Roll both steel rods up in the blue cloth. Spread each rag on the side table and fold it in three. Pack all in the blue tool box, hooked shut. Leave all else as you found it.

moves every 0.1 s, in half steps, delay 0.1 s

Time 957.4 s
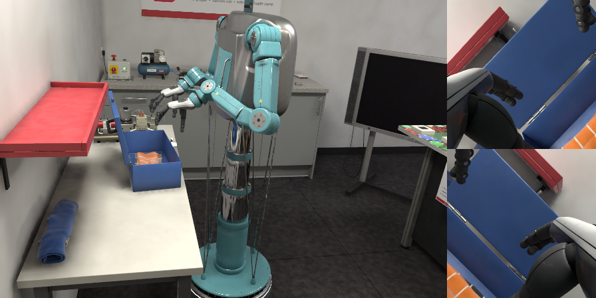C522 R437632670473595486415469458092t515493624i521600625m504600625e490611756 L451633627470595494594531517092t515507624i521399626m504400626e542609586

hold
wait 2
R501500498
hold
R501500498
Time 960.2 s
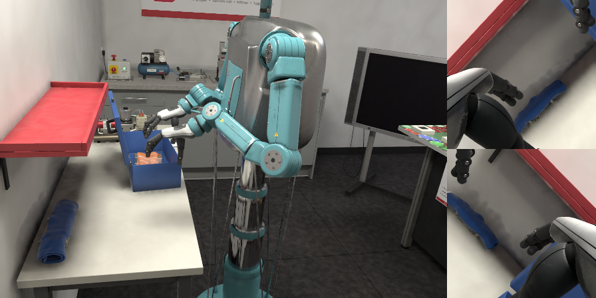C522 R447632584472595488412469464092t515493624i521600625m504600625e505611667 L457633541469595497595531511092t515507624i521399626m504400626e545609493

B509553494
B508547495
B507540495
B505534496
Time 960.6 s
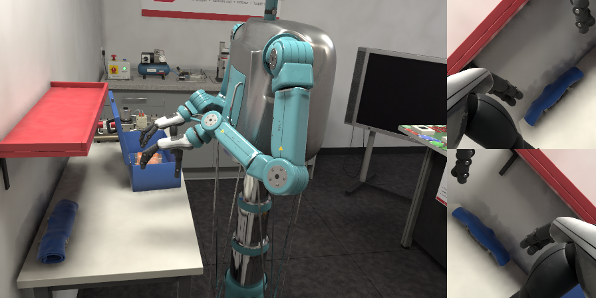C522 R448632562472595489411469465092t515493624i521600625m504600625e508611644 L458633518469595497595531509092t515507624i521399626m504400626e545609469

B504527497
B503519498
B502510499
hold
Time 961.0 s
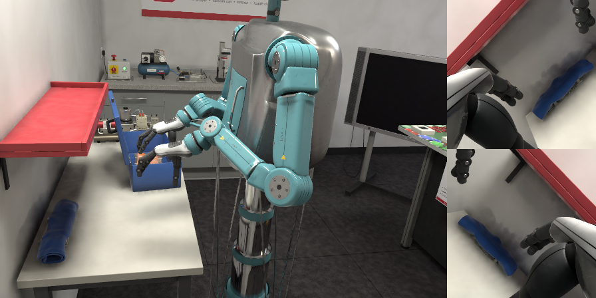C522 R449632550471595489411469466092t515493624i521600625m504600625e509611632 L458633506469595498595531508092t515507624i521399626m504400626e544609457

hold
hold
hold
hold
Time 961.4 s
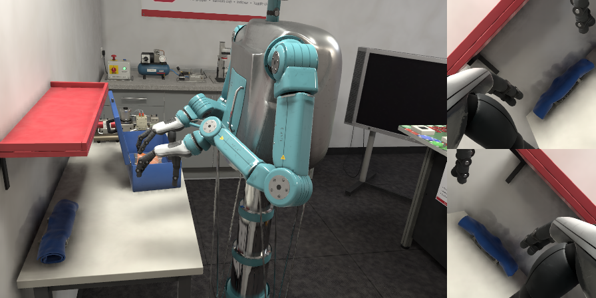C522 R449632550472595489411469466092t515493624i521600625m504600625e509611631 L458632507469595497595531508092t515507624i521399626m504400626e544609456

hold
hold
hold
R500504500e509508495 L500506500e508508508
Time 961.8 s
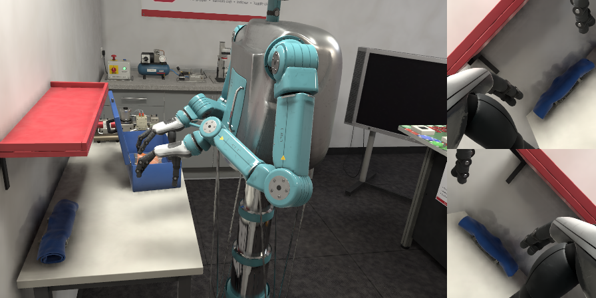C522 R449633550472595489411469466092t515493624i521600625m504600625e509611631 L458633506469595497595531508092t515507624i521399626m504400626e544609456

R500516500e523524488 L500516500e517524521
R500530500e531538483 L500528500e525540528
R500540500e532548481 L500540500e526550531
R500550500e534550482 L500550500e526552531
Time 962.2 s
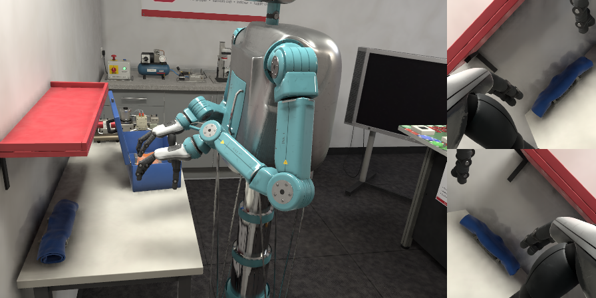C522 R449636550472595489411470466092t515493624i521600625m504600625e513616629 L458636506470595497595531508092t515507624i521399626m504400626e547614459

R500554500e531550485 L500554500e523550528
R500548500e524546486 L500548500e517548521
R500542500e516546488 L500542500e513546519
R500542500e516546489 L500540500e512546518
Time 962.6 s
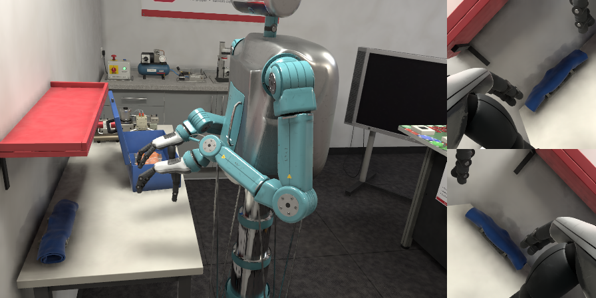C522 R449647550472595489411470466092t515493624i521600625m504600625e519626626 L458647506470595497595531508092t515507624i521399626m504400626e552625465

R500542500e516546489 L500542500e510546517
R500542500e516546489 L500542500e510546517
R500542500e514544489 L500542500e510546517
R500542500e514544489 L500542500e510544517
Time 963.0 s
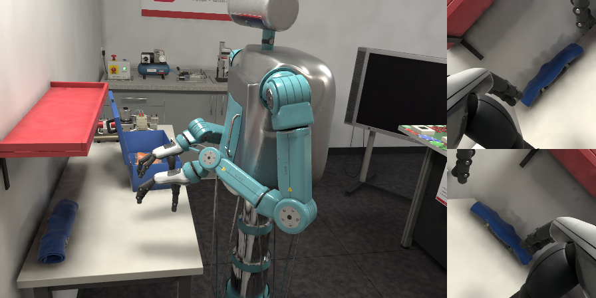C522 R449654550472595489411470466092t515493624i521600625m504600625e523636623 L458654506470595497595531508092t515507624i521399626m504400626e554634469

R500542500e515544487 L500544500e510544517
R500542500e515544487 L500544500e509544519
R500542500e515544485 L500542500e511544520
R500542500e518544484 L500540500e512544523
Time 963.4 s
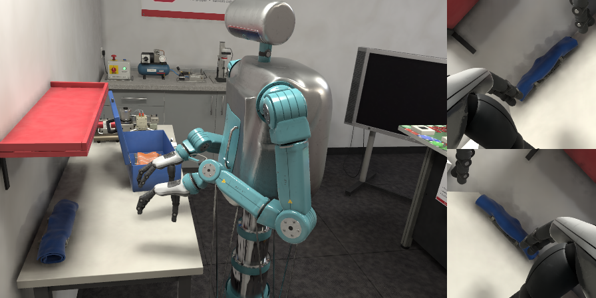C522 R449665550472595489411470466092t515493624i521600625m504600625e526645621 L458665506470595497595531508092t515507624i521399626m504400626e556644472

R500538500e519544482 L500536500e510544526
R500526500e516540479 L500526500e509540528
Re517522481 L500512500e508524526
Le507506518
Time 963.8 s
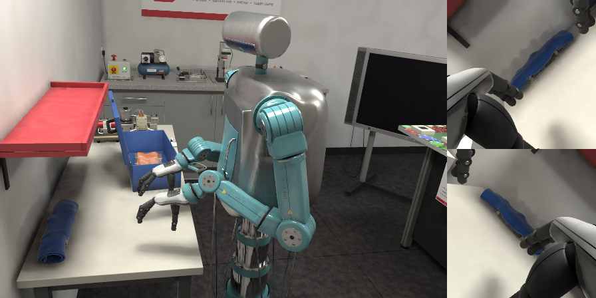C522 R449672550472595489411469466092t515493624i521600625m504600625e529654617 L458672506469595497595531508092t515507624i521399626m504400626e559653478

hold
hold
hold
R488500497 L487500501e480504487
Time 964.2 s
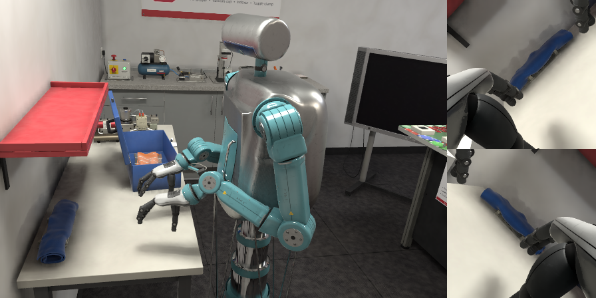C522 R449672550472595489411469466092t515493624i521600625m504600625e531655616 L458672506469595497595531508092t515507624i521399626m504400626e560654480

R476498496e465506500 L473498501e458508475
R459496495501502498500e440508506 L456496500501502498500e443510481
R448494494e422504507 L445494502e429508482
R437492494e415500504 L435492500501502498500e417504479
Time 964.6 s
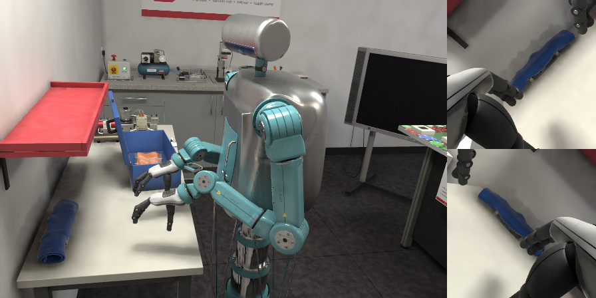C522 R444672549472595489411470467092t515493624i521600625m504600625e524656616 L453672506470595498595530508092t515507624i521399626m504400626e552655477

R432494492501502498500e420498493 L429492497e418500488
R428494490e417492496 L427492496501502498500e419496491
R428494490501502498500e419488495 L426494498e417490481
R427494492501502498500 L425494496501502498500e420486482
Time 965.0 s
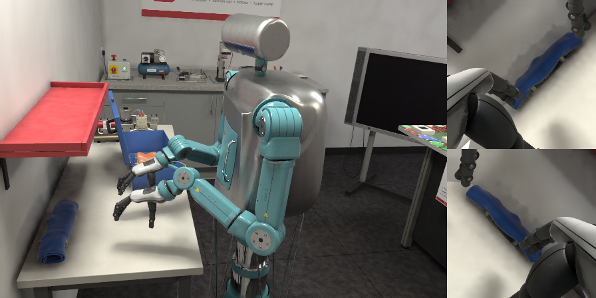C522 R430670547473596490410471467092t515493624i521600625m504600625e506655616 L438670506471596498595529507092t515507624i521399626m504400626e535655474

R428496490 L426496494e427484492
R429496486e432480490 L426496494501502498500e428478486
R429498486500502500500e429476493 L426498494e430474485
R426500489 L426500489e433472488
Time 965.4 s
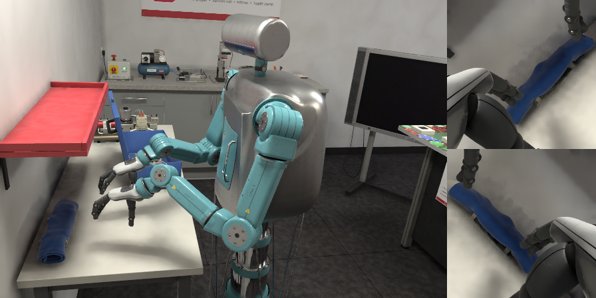C522 R415670545474596491409472468092t515493624i521600625m504600625e492652613 L422670505473596499596527506092t515507624i521399626m504400626e519652471

R427500487499500497500 L426500489e437468485
R428500486e438468486 L428500486500500500500e439466490
R426500485e435462489 L428500484e439462490
R425500487e434456491 L428500486e440460491
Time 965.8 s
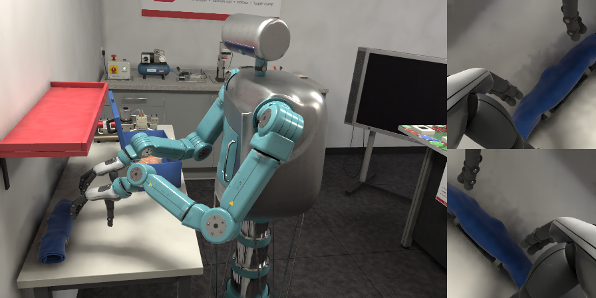C522 R399670542475596491409474469092t515493624i521600625m504600625e479646609 L407670503473596498596527505092t515507624i521399626m504400626e505645468

R428498484500500500500e440458482 L427498481500500500500
R429500486e451460472 L429500482
R432504485 L432504485
R441510489 L441508489500500500500
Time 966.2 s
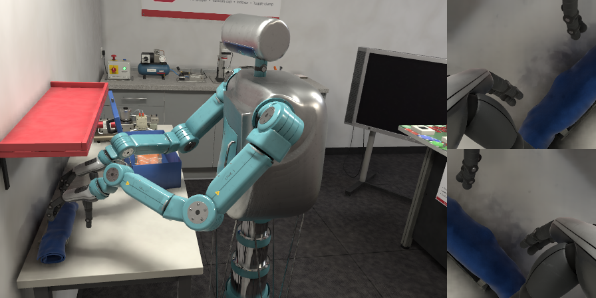C522 R384670539476597492409474469092t515493624i521600625m504600625e466637605 L391670499474597498596526505092t515507625i521399626m504400626e493637469

R454514491 L454514491
R467514494 L467514494
R480510496 L479510497
R490504498 L490506498
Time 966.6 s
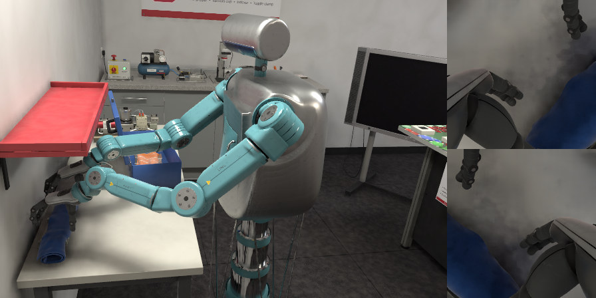C522 R373672538476597492409474469092t515493624i521600625m504600625e461632599 L381672497475597498597526505092t515507625i521399626m504400626e485631473

R496502498500500500500
L500500500
hold
hold
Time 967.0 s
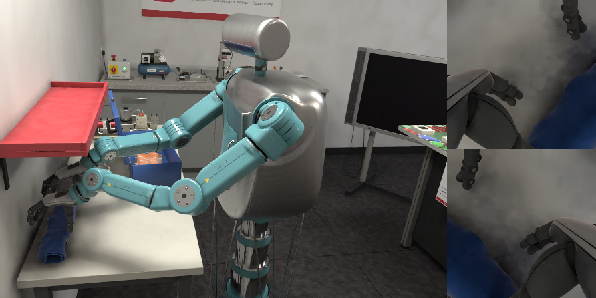C522 R372673537476597492409474469092t515493624i521600625m504600625e460631597 L380673497474597498596526505092t515507625i521399626m504400626e484630474

R499504502 L500506500
R499510502 L500510500
R500518500501500498500 L500518500501500498500
R500522500 L500522500
R500526500 L500526500501502498500
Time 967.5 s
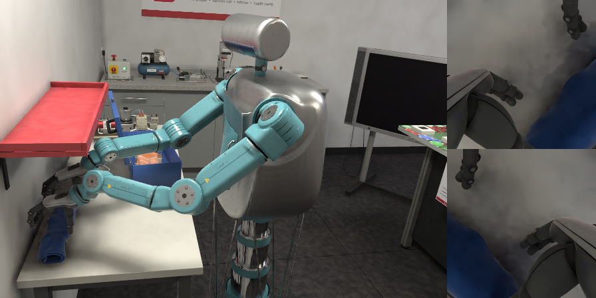C522 R372675537476597492408475469092t515493624i521600625m504600625e461631597 L380675497475597498597525505092t515507625i521399626m504400626e484630475

R500530500501500498500 L500528500
R500530500 L500530500501500498500
R500528500501500498500 L500530500502500496500
R502526501502500496500 L500526500
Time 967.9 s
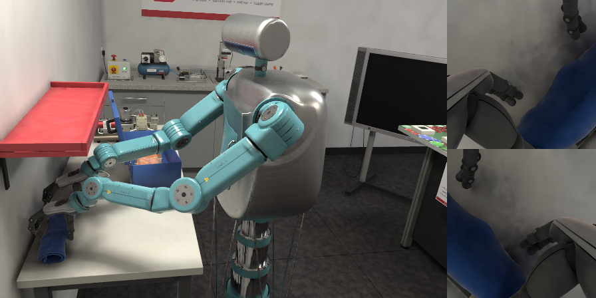C522 R372681537477597492408476469092t515493624i521600625m504600625e461631595 L380681497476597499597524505092t515507625i521399626m504400626e484630477

R502520501 L500520500499500497500
R501514498501500498500 L502514501499500497500
R500510500 L502508501
L500506500
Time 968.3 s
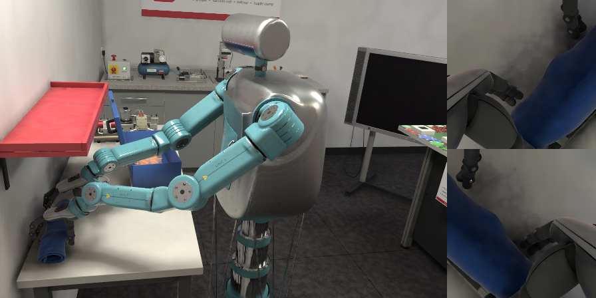C522 R372685537479597493408478468092t515493624i521600625m504600625e461630593 L380685497478598499597522505092t515507625i521399626m504400626e483629479

hold
hold
hold
Rt500504500i500497500m500497500 L501500498499500497500t500498500i500502500m500502500
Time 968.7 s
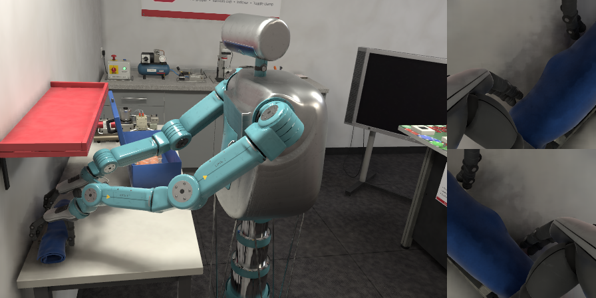C522 R372686537479598493408478468092t515493624i521600625m504600625e461630592 L380686497478598499597522505092t515507625i521399626m504400626e483629479

R500500500499498497500t500509500i500492500m500491500 L501500498499498497500t500492500i500507500m500508500
Rt500513500i500488500m500488500 Lt500489500i500510500m500511500
R500502500501500498500t500512500i500489500m500488500 L500500500501500498500t500489500i500509500m500511500
Rt500512500i500489500m500488500 Lt500490500i500509500m500512500
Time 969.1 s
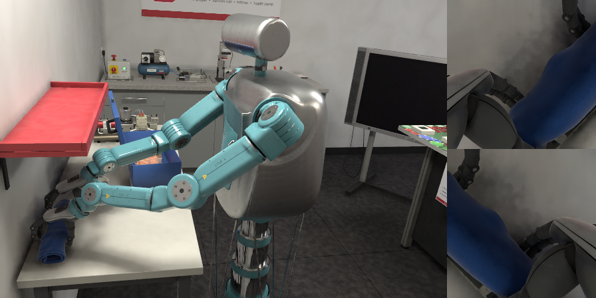C522 R372686537480598493408479468072t515504624i521590626m504590625e461630593 L380686497479598499598521505074t515498625i521408626m504408626e482629479

R501502498501500498500t500513500i500489500m500488500 L501502498499500497500t500490500i500509500m500512500
R502502501502500496500t500512500i500489500m500488500 L502502501t500490500i500509500m500512500
R502504501t500510500i500488500m500489500 L502502501501500498500t500491500i500509500m500512500
R500504500501500498500t500498500i500495500m500495500 L500504500501500498500t500491500i500511500m500506500
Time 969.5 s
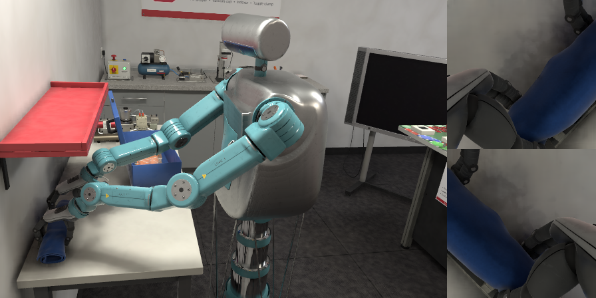C522 R372686537482598494407481468050t515514625i521579626m504578625e460629592 L380686497481598499598519505052t515488625i521419626m504423626e482629479

R500504500501500498500t500499500i500499500m500499500 L500504500499500497500t500491499i500506499m500506499
R502504501t500509499i500494499m500496499 Lt500502499i500507499
R502504501t501519498i500488498m500494498 L500502500501500498500t500493499i500508499m500505499
Rt501524496i500484497m500491498 Lt501485498i500513498m500508498
